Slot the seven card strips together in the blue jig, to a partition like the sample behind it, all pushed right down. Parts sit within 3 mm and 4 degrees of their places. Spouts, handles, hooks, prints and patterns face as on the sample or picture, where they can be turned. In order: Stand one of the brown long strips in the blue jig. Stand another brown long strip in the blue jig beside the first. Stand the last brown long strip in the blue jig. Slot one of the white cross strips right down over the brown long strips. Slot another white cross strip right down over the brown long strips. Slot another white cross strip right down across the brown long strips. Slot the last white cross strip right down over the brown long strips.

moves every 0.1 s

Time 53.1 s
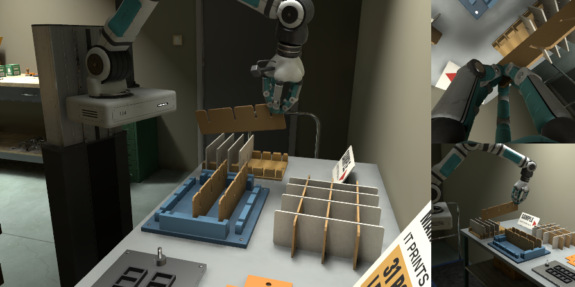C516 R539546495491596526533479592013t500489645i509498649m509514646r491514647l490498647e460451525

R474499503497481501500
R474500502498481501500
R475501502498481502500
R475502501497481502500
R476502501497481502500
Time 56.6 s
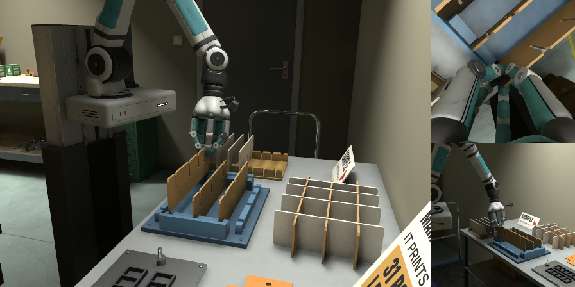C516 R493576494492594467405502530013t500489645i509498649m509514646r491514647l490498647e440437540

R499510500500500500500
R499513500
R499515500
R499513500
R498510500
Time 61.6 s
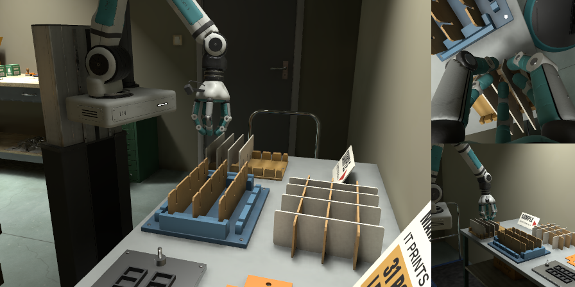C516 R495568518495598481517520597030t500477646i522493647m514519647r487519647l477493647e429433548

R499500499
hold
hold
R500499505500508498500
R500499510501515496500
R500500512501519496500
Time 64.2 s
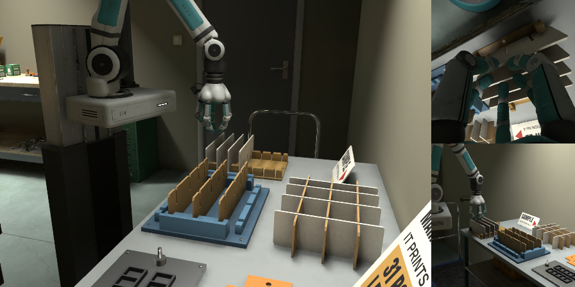C516 R497573546499600498599500483030t500477646i522493647m514519647r487519647l477493647e430434551

R499509505502517499500
R499511502502511499500
R499511500
R499507499
R499501500500500500500
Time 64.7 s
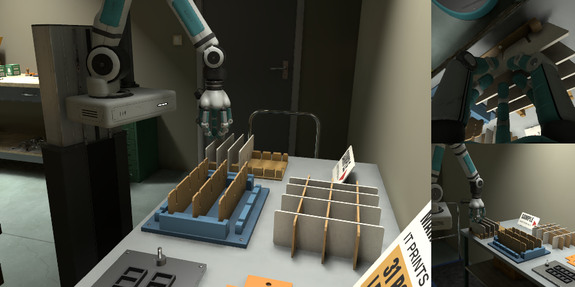C516 R498578547500600500595500470030t500477646i522493647m514519647r487519647l477493647e435435551

R499499500
hold
R499501499
R498508499
R498515499
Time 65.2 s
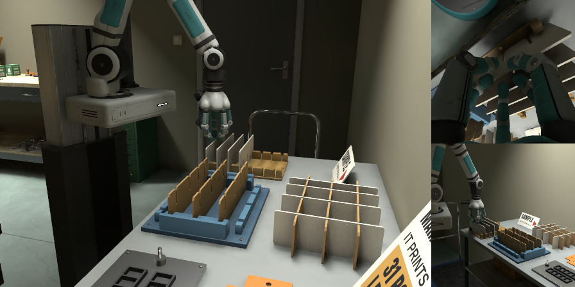C516 R497580547500600500595500470030t500477646i522493647m514519647r487519647l477493647e436435551

R498515499
R499509499
R499503499
hold
hold
Rt500503501i496501500m497497500r502497500l505501500
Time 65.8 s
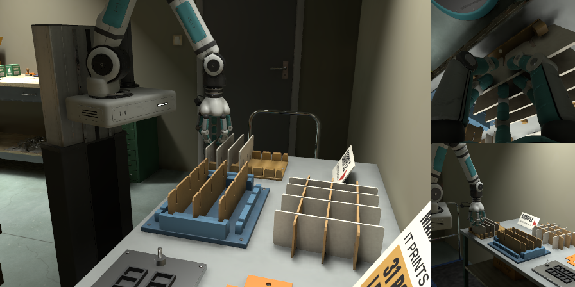C516 R497584547500600500595500470030t500477646i522493647m514518647r487519647l478493647e441436550

R499500500t500504501i495502500m496495500r503496500l506502500
Rt500505500i495502500r503495500l506502500
Rt500506499i494502499m496495499r503495499l506502499
Rt500506499i494502499m496495499r503495499l506502499
Rt500505500i495502500m497495500r503496500l506502500
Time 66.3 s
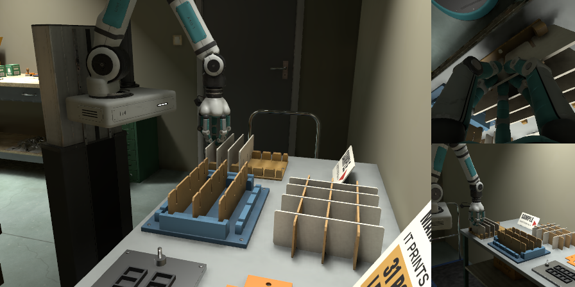C516 R497584547500600500595500470015t500485646i515495647m509513647r490513647l485495647e441437550

Rt500504500i495502500m500499499r501500500l506502499
Rt500504500i494502499m500500499r500501499l507503499
Rt500505500i493503499r500501499l508503499
Rt500505500i493503499l508503500
Rt500505500i492503501r500499500l508503501
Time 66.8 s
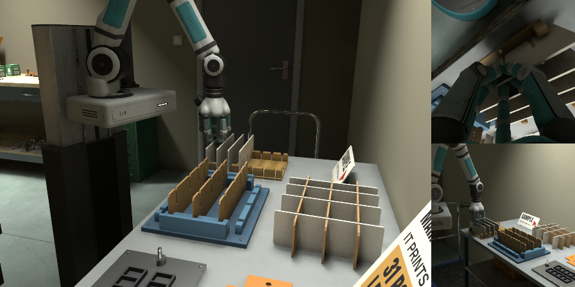C516 R497584547500600500595500470014t500490648i511497649m510514647r490515647l490497650e441437550

Rt500506499i492503500
Rt500504497i492502496m497495497r502496498l509503494
Rt500505496i492502493m496494497r503495497l510503493
R499497499
R499492499m497494497l509502494
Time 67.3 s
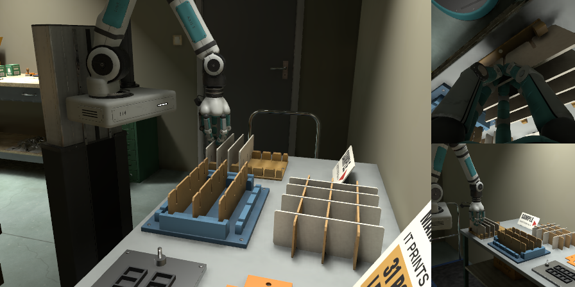C516 R497583547500600500595500470012t500491647i510498648m509514647r491514646l491498650e440436550

R498484500
R498473500t500504498l509503495
R499465500i493502496
R499460499t500503498
R499463499l508503495
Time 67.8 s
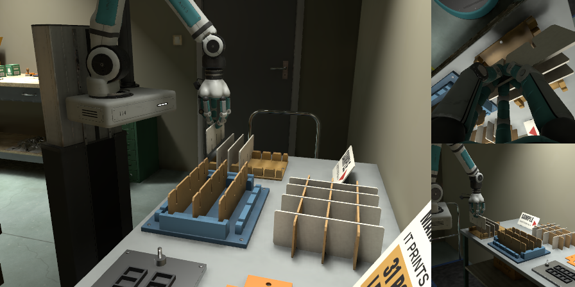C516 R497567547500600500595500470012t500490647i510497648m509513647r491514646l491498650e427433551

R499470500i493503496
R500481500
Ri494503496
R499498499
Rt500503498
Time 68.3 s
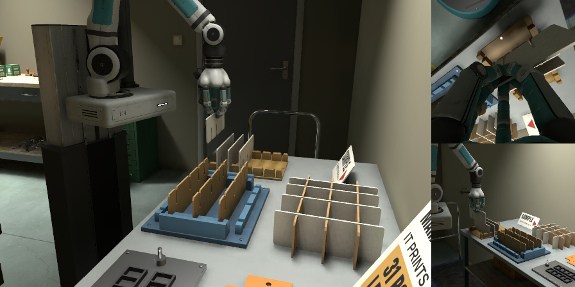C516 R497561547500600500595500470012t500490647i510497648m509513647r491514646l491498649e420432552

hold
Rl508504496
R499499499l507504496
R500494496500496500500t500503498
R500489491500491500500
R500488483500486500500
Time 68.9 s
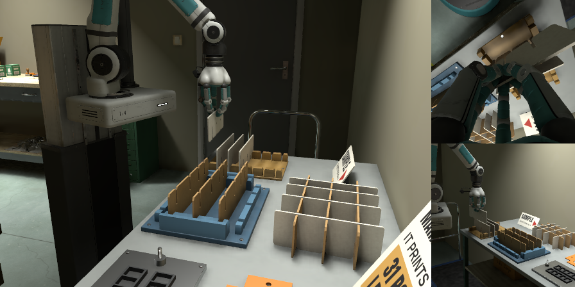C516 R497558545500600500597500476012t500490646i510497648m509513647r491514646l491498649e418432552

R501490475500482500500i495504496
R502493471500480500500
R502496470500480500500
R503498470500481500500
R502499470499481500500
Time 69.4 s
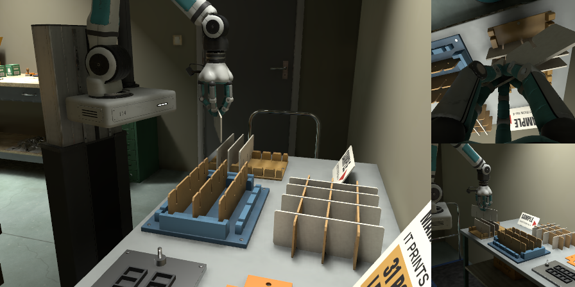C516 R499555531500600501599500511012t500490646i510497648m509513647r491514646l491498649e419432550

R502499470499480500500
R502499471499480500500
R501499471500480500500t500502498
R501499470500481500500
R501499470499481500500i495504497
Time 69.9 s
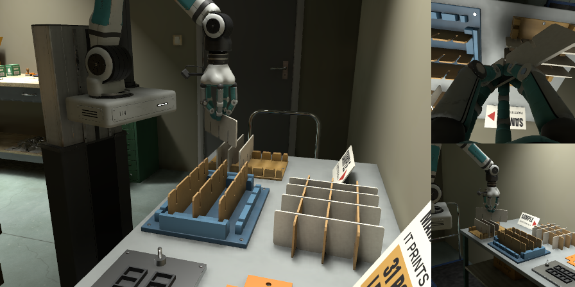C516 R500555515500600500589500545013t500490646i510497647m509513647r491514646l491498649e424433547

R502499470499480500500l506505496
R502499470499480500500
R502499470499481500500
R502499471499481500500
R501499471500480500500
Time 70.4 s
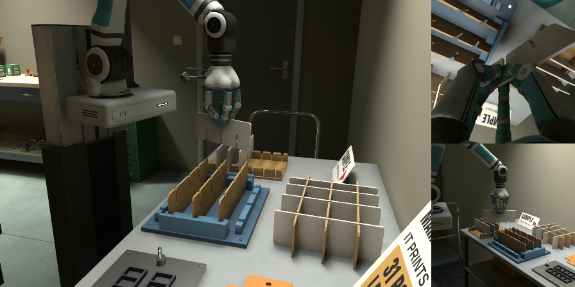C516 R502555499500600499567501574013t500490645i510497648m509513647r491514646l491498649e430434542

R501500470500480500500
R501502471499481500500
R501507473499481500500
R501510476499482500500
R500512485500487499500
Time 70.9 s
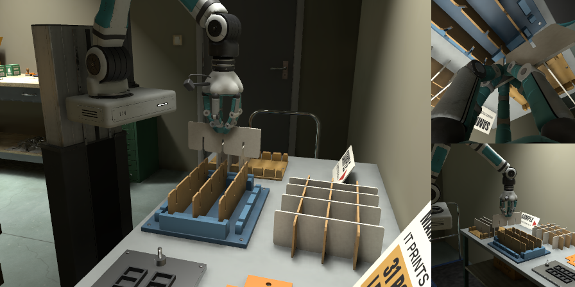C516 R503558485500600499538501593013t500490645i510497648m509513647r491514646l491498649e436437534

R500511494500493499500
R499506499
hold
hold
hold
R498500500
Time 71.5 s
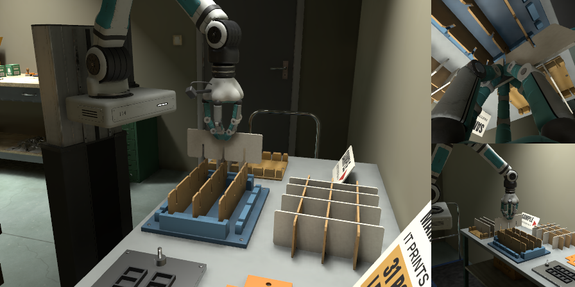C516 R503561483500600499532501595013t500490645i510497648m509513647r491514646l491498649e437438533

R498502500500501499500
R498505500
R498508500500500499500
R498509500
R498507500
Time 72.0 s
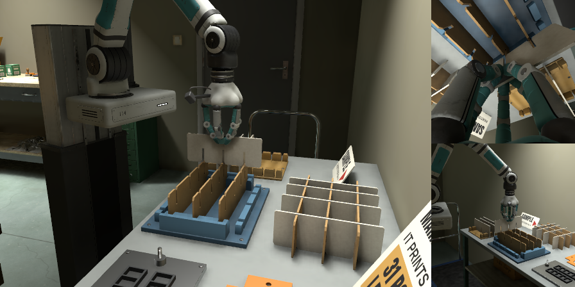C516 R503565483502600499532500595013t500490645i510497648m509513647r491514646l491498649e438438532

R499505500
R499504500
R499504500
R498504500
R498505500i496504497
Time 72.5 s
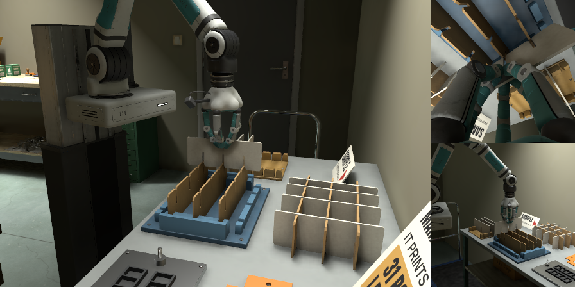C516 R503567483502600499532500595012t500490645i510497648m509513647r492514646l491498649e439439531

R499505500
R499505500
R499505500
R498504500
R498505501
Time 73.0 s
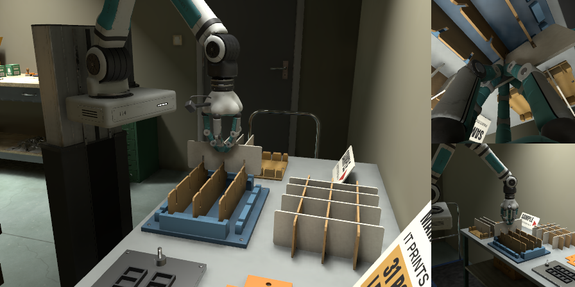C516 R503570483502600499532500595012t500490645i510497647m508513646r491514646l491498649e441440530

R498505500
R499505500
R499505500
R499506500
R498506500
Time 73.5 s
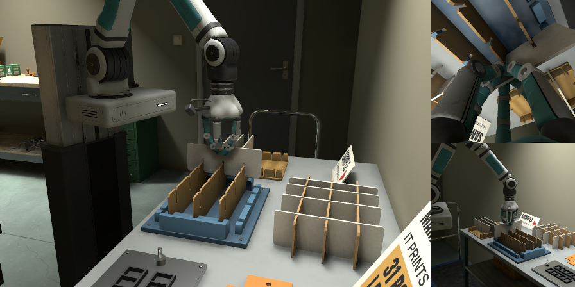C516 R503572483502600499532500595012t500490645i510497647m508513646r492514646l491498649e442440529

R498506500
R499505500
R499506500
R499507500i496505497
R499509500
